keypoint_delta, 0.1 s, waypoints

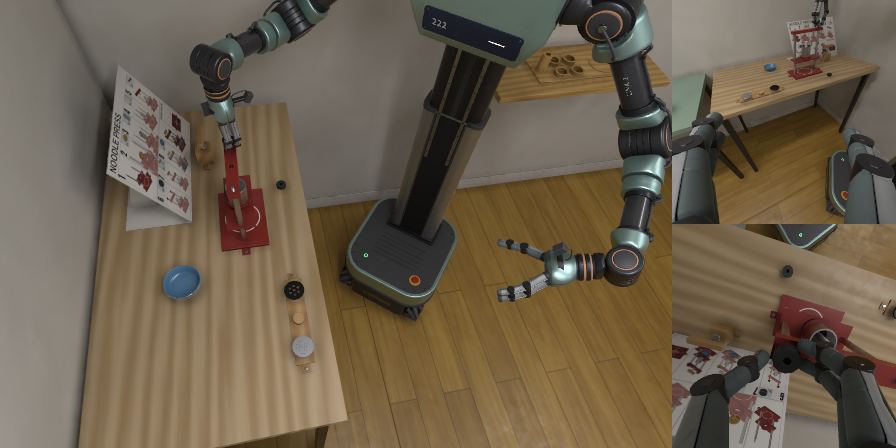R -243 880 827, 0 100 0, 49 0 -87, 30, tips 0 -25 146, 12 23 146, -12 23 147. L 436 897 467, -89 41 17, 24 11 97, 126, tips 0 75 145, 12 -74 147, -12 -74 147. Base. Camera 1152, 4 84 54, 100 -5 0

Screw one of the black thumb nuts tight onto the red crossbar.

R498500498479499463520499536t500500500i500500500m500501500 L500500501 B501500500
